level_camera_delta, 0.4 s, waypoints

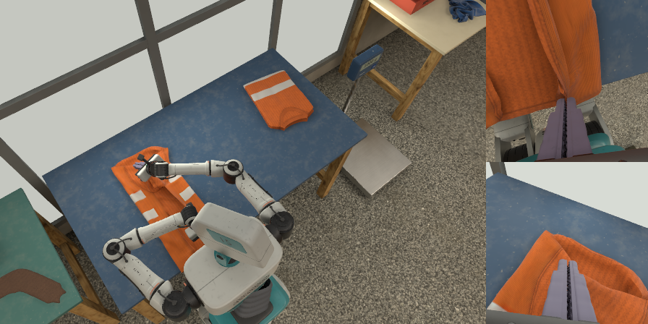R -462 1578 862, -61 66 43, 56 -1 83, 2. L -87 1627 524, 32 95 -5, 79 -23 57, 2. Base. Camera 1684, 2 87 49, 100 -3 0

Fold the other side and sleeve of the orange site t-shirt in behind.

R515456511502505497498 L510486507496495499499 B500500500
